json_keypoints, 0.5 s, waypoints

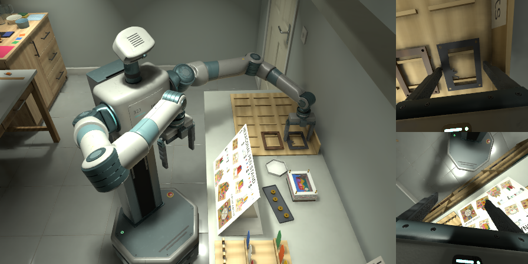R 359 -44 336, 0 0 -100, 0 100 0, 128. L 503 674 30, 0 0 -100, 71 71 0, 113. Base. Camera 1036 -586 1227, -54 52 -67, 71 71 -3
{"right": {"points": [359.4, -44.2, 456.5, 359.1, -118.5, 336.6, 359.1, 29.5, 336.3]}, "left": {"points": [503.6, 674.0, 150.3, 550.6, 721.1, 30.3, 456.2, 627.2, 30.4]}, "base": [0.0, 0.0, 0.000]}

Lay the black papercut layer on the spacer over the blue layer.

{"right": {"points": [359.2, -44.5, 456.6, 358.9, -118.6, 336.6, 358.9, 29.4, 336.5]}, "left": {"points": [503.7, 673.8, 149.0, 546.5, 716.7, 29.0, 460.6, 631.2, 29.0]}}
